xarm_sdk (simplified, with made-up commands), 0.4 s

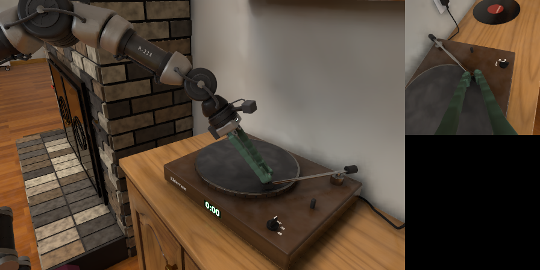R 727 -451 124, 37 -52 -77, -82 -58 0, 9. Camera 283 -833 511, 51 74 -45, 82 -57 0
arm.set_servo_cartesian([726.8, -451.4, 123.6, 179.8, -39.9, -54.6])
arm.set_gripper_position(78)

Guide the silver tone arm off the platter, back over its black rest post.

arm.set_servo_cartesian([715.6, -496.9, 123.8, 180.1, -39.6, -42.2])
arm.set_gripper_position(62)
